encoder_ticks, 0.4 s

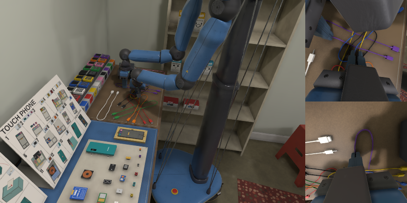R joints 7 1 88 0 -89 5, 439 -260 18, 1 0 -100, -20 -98 0, 2. L joints -45 10 70 32 -61 -64, 352 -198 21, -7 -58 -81, -99 13 0, 10. Torso joints 831. Base. Camera 429 1074 792, -12 -82 -55, -99 9 8
2127,2062,3048,2046,1037,2101,2,1541,2162,2843,2414,1359,1316,10,831,0,0,2048

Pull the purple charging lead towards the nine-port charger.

2134,2172,2975,2046,999,2094,0,1540,2163,2838,2413,1360,1316,10,830,0,0,2048
